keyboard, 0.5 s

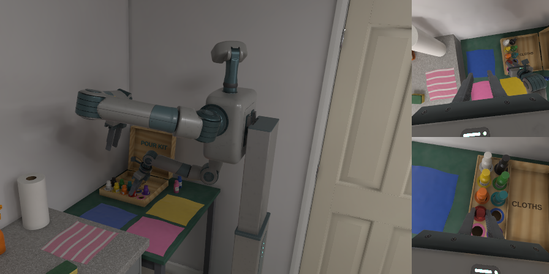R -363 1012 1819, -40 90 13, 36 2 93, 30. L -419 642 1592, -24 97 10, 36 0 93, 42. Base. Camera 1073, 2 34 94, 100 -6 0

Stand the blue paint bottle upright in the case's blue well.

R> d1 r10 z12
